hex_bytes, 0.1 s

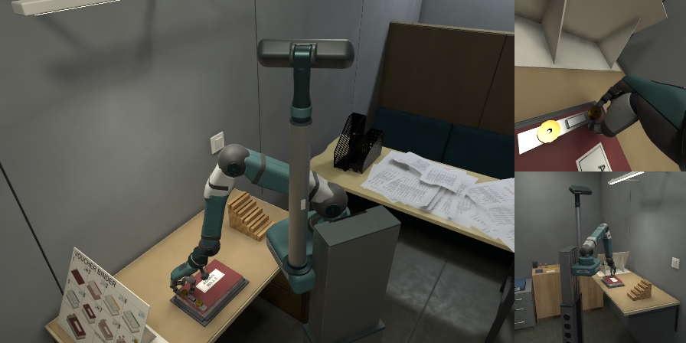R -317 1122 927, 0 100 -6, -100 0 4, 19, tips 13 23 124, 16 69 124, 6 43 72. Base. Camera 1188, -2 54 84, 100 4 0

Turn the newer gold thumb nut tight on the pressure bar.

80C8058017F5786738C7B8008008007F9810802800800811800800800
